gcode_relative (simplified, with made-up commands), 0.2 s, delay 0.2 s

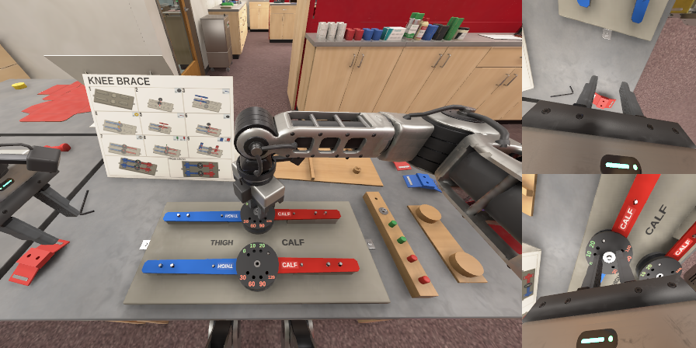R 342 8 71, 0 0 -100, -80 -60 0, 26. L 260 350 151, 0 0 -100, -100 -1 0, 40. Base. Head 0 47. Camera 120 0 429, 68 0 -73, 0 -100 0

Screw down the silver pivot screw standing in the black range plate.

T1 G91 G1 X0.3 Y0.1 Z0.0 A-0.1 B0.1 C23.6 S26.3
